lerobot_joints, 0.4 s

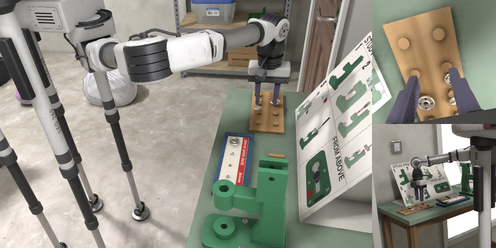R joints 45 106 -93 102 -75 84 -36, 738 63 65, 0 0 -100, -100 -5 0, 39. Torso joints 560. Camera 776 -755 596, -27 75 -60, 95 29 -8
{"j1.pos": 44.6, "j2.pos": 106.0, "j3.pos": -93.0, "j4.pos": 102.3, "j5.pos": -74.8, "j6.pos": 83.6, "j7.pos": -36.1, "grip.pos": 35, "t1.pos": 560.1}

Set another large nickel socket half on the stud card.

{"j1.pos": 34.5, "j2.pos": 104.4, "j3.pos": -95.4, "j4.pos": 95.1, "j5.pos": -76.1, "j6.pos": 83.0, "j7.pos": -33.4, "grip.pos": 35, "t1.pos": 560.1}
